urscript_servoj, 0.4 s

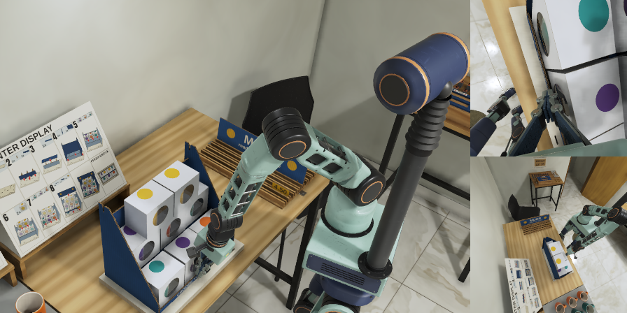R joints -55 44 -20 129 79 3 65, 381 194 26, 23 -5 -97, 94 -22 24, 0. Torso joints 443. Base. Camera -36 1201 1388, 25 -72 -64, -91 -40 9
servoj([-0.9635, 0.7626, -0.3568, 2.2577, 1.3854, 0.0467, 1.1406])
rq_move(255)
set_torso([0.443])
set_base([0.000, 0.000, 0.0000])

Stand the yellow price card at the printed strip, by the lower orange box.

servoj([-1.2603, 0.6888, -0.7750, 2.3480, 1.1340, 0.3770, 1.4539])
